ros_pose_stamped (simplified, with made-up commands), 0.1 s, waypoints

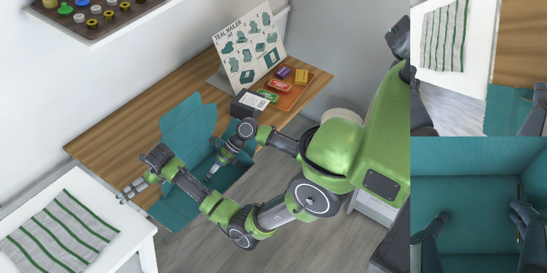R 581 -37 901, 38 0 -93, 8 -100 3, 112, tips 0 -65 146, 12 64 147, -12 64 147. L 677 271 968, 38 43 -82, 3 -89 -45, 126, tips 0 102 128, 12 -102 129, -12 -102 129. Base. Camera -121 861 2221, 45 -54 -71, -76 -65 0
right_pose: {position: {x: 0.5813, y: -0.0369, z: 0.9008}, orientation: {x: 0.980, y: 0.040, z: 0.193, w: 0.009}}
right_gripper: {position: 0.1124}
right_thumb: {thumb_x: 0.0000, thumb_y: -0.0653, thumb_z: 0.1461}
right_index: {index_x: 0.0115, index_y: 0.0639, index_z: 0.1469}
right_middle: {middle_x: -0.0115, middle_y: 0.0645, middle_z: 0.1467}
left_pose: {position: {x: 0.6767, y: 0.2707, z: 0.9684}, orientation: {x: -0.954, y: 0.031, z: -0.192, w: 0.230}}
left_gripper: {position: 0.1261}
left_thumb: {thumb_x: 0.0000, thumb_y: 0.1019, thumb_z: 0.1275}
left_index: {index_x: 0.0115, index_y: -0.1019, index_z: 0.1288}
left_middle: {middle_x: -0.0115, middle_y: -0.1017, middle_z: 0.1289}
base: {forward: 0.0000, left: 0.0000, turn_left: 0.000}

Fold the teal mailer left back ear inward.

right_pose: {position: {x: 0.5816, y: -0.0379, z: 0.8905}, orientation: {x: 0.981, y: 0.041, z: 0.191, w: 0.012}}
right_gripper: {position: 0.1118}
right_thumb: {thumb_x: 0.0000, thumb_y: -0.0639, thumb_z: 0.1465}
right_index: {index_x: 0.0115, index_y: 0.0626, index_z: 0.1474}
right_middle: {middle_x: -0.0115, middle_y: 0.0614, middle_z: 0.1481}
left_pose: {position: {x: 0.6540, y: 0.2489, z: 0.9700}, orientation: {x: -0.951, y: 0.078, z: -0.207, w: 0.216}}
left_thumb: {thumb_x: 0.0000, thumb_y: 0.1038, thumb_z: 0.1261}
left_index: {index_x: 0.0115, index_y: -0.1025, index_z: 0.1282}
left_middle: {middle_x: -0.0115, middle_y: -0.1023, middle_z: 0.1284}
base: {forward: -0.0001, left: 0.0000, turn_left: 0.000}
